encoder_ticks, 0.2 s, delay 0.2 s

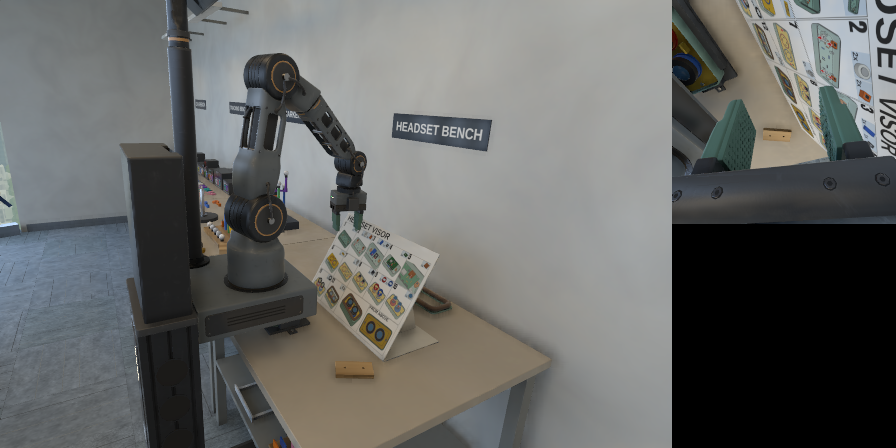R joints -13 2 132 0 46 -65, 367 73 268, 1 1 -100, 98 -21 1, 56. Torso joints 585. Base. Camera -248 -871 610, 50 82 -29, 86 -51 5
1898,2067,3548,2054,2572,1305,56,585,0,0,2048

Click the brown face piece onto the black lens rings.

1950,2170,3307,2051,2713,1212,94,585,0,0,2048
